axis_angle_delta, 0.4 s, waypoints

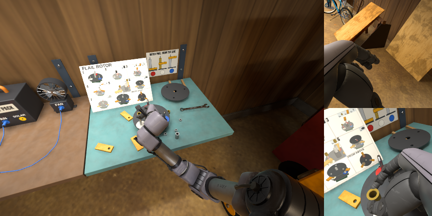R 551 -416 155, 75 10 -66, 6 -100 -7, 8, tips 15 30 124, 22 61 125, 5 45 63, -12 43 56, -28 40 51. L 538 459 345, 71 41 -57, 50 -87 0, 96, tips 15 12 123, 26 -105 124, 5 -106 125, -16 -106 122, -40 -102 103. Base. Head -58 45. Camera 203 -69 677, 37 -60 -71, -85 -53 0

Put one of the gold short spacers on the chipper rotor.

right position: 0.0 0.0 -1.0; rotation: 0.98 -0.21 -0.01 0.2; gripper: 0.0; thumb: 0.1 0.7 -0.2; index: -0.1 -0.7 -0.2; middle: 0.0 0.0 0.0; ring: 0.0 0.0 0.0; little: 0.0 0.1 0.0
left position: 0.0 0.0 0.0; thumb: 0.0 0.0 0.0
base: 0.0 0.0 0.0
